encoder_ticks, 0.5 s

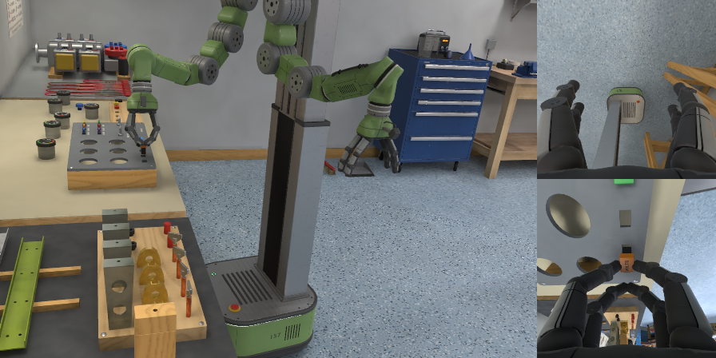R joints -34 25 16 68 156 117 6, 512 175 117, 5 34 -94, -99 14 0, 13, tips 19 -13 146, 18 15 146, -18 6 145, -18 -4 146. L joints 100 -8 72 48 59 -147 138, 4 633 168, 0 0 -100, 100 -3 0, 126, tips 18 74 147, 18 -74 147, -18 -74 147, -18 74 147. Torso joints 819. Base. Camera 844 1714 647, -42 -83 -37, -91 41 9
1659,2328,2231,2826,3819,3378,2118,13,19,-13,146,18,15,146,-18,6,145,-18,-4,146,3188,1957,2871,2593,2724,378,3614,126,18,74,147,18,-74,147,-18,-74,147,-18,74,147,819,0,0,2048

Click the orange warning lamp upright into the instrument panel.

1659,2332,2212,2812,3841,3340,2123,0,19,4,138,18,-11,133,-18,-18,131,-18,21,130,3188,1957,2871,2593,2724,378,3613,126,18,74,147,18,-74,147,-18,-74,147,-18,74,147,819,0,0,2048
